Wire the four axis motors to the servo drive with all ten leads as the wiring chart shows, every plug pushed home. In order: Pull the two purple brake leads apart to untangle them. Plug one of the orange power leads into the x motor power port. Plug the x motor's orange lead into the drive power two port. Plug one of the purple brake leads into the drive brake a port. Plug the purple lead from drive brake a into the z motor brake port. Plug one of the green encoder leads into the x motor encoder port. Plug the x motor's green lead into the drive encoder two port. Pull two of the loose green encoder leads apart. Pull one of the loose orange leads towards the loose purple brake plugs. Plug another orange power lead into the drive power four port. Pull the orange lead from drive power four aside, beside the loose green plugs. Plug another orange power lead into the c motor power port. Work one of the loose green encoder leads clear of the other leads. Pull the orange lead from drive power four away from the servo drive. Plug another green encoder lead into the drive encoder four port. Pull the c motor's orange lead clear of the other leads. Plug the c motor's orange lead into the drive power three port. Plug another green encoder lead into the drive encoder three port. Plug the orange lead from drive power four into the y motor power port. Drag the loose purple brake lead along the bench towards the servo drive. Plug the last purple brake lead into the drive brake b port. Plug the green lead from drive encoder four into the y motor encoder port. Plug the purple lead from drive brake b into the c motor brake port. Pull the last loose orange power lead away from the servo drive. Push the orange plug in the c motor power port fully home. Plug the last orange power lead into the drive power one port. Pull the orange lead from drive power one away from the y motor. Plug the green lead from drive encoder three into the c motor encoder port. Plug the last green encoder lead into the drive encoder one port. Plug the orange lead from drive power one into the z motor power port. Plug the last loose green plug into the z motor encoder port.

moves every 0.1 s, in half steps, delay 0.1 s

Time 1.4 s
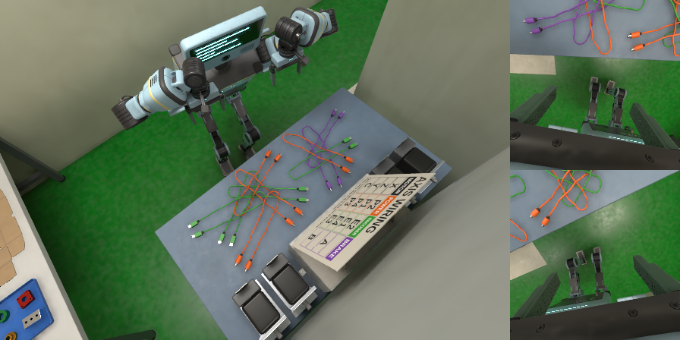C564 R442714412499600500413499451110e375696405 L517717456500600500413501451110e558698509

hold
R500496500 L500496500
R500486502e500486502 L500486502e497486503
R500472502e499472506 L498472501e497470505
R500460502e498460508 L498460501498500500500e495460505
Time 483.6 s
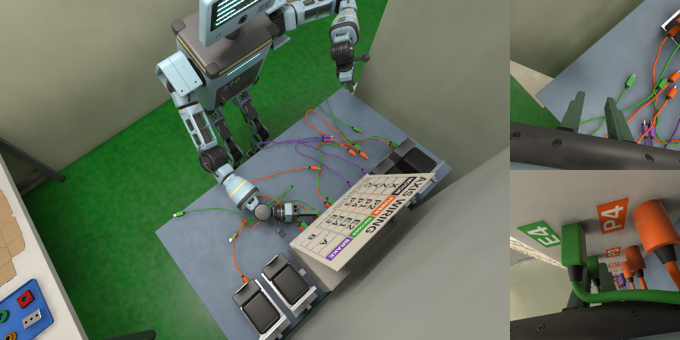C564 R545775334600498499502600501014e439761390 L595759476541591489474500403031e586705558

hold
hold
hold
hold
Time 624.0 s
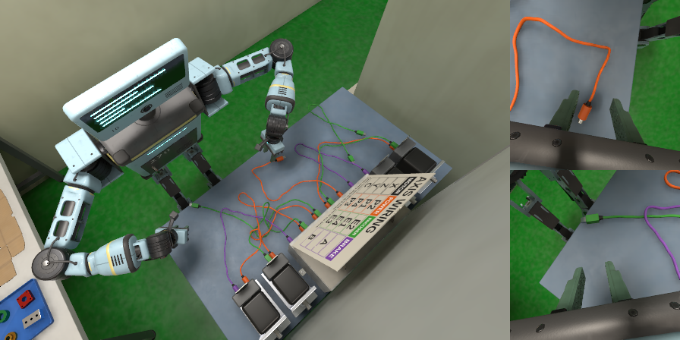C564 R408776324496588548600501506031e338717278 L496778402485599492450499586047e512709482

R508514543500434500500
R510514544500436500500e587506507
R510514544502436500500e589504514
R512514544502436500500
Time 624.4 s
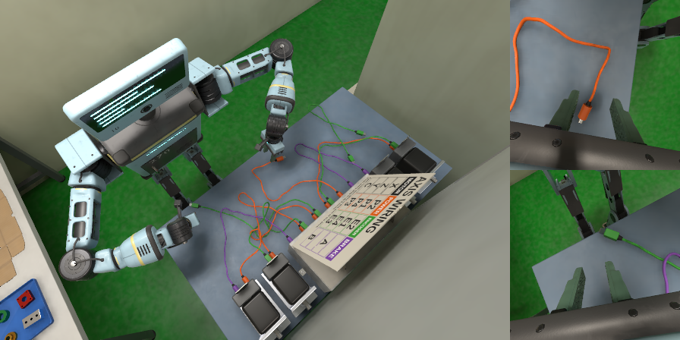C564 R410779333474587541585500553031e357719280 L496778402485599492450499586047e512709482

R515516549501436502500
R517520556500436502500
R517524556500444500500
R514528551500456500500e575514537
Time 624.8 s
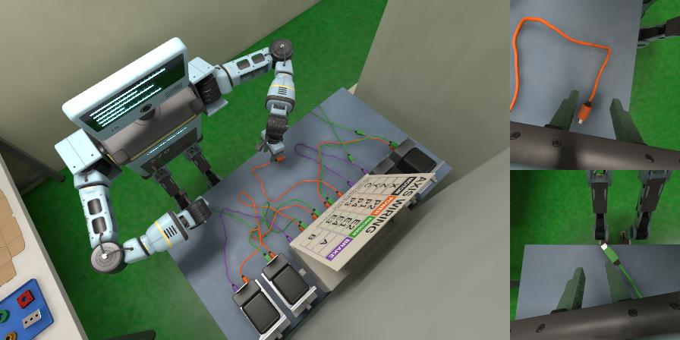C564 R414783345456587524549500587031e378723287 L496779402485599492450499586047e512709482

R508526535500472500500e549510527
R502520515500488500500
R499510504500496500500
hold
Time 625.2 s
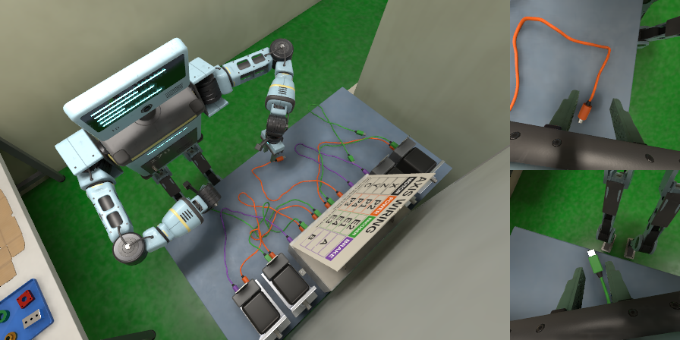C564 R415788351452586516533500594031e385725291 L496778402485599492450499586047e512709482

hold
hold
R500508500500496500496
R498516501500488500500
R493524502500482500500
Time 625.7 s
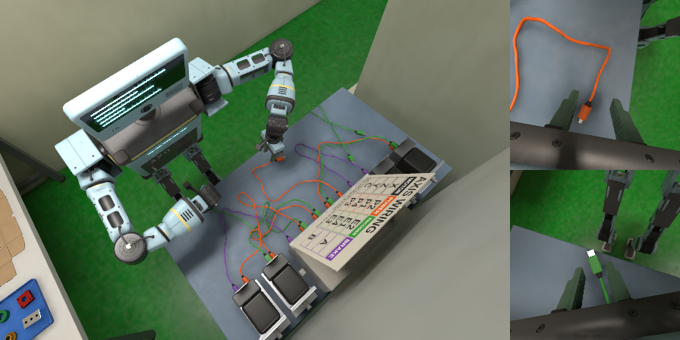C564 R415788351452586516532500595028e385726291 L496778402485599492450499586047e512709482

R493530502500482500500
R493532502500488500500
R496528501500494498500
R498522500
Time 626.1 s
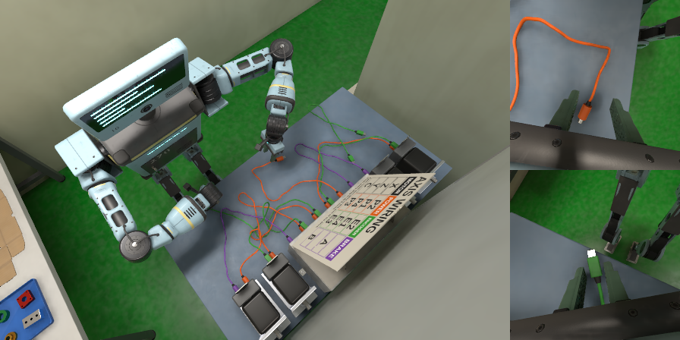C564 R414794351450586510520500598027e387729293 L496778402485599492450499586047e512709482

R498514500500500500500
R498506500
hold
R500500500500500500473
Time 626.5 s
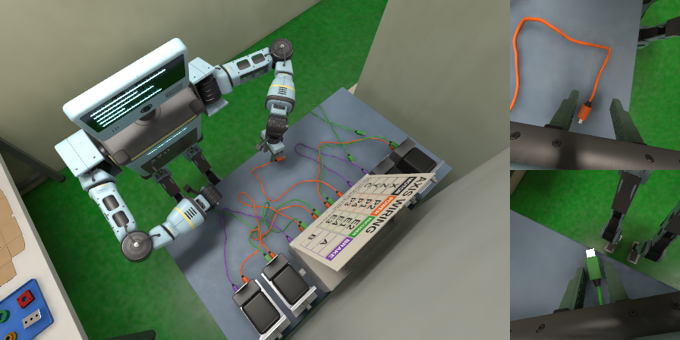C564 R413798351451586510519500598027e386731294 L496778402485599492450499586047e512709482

hold
hold
hold
hold
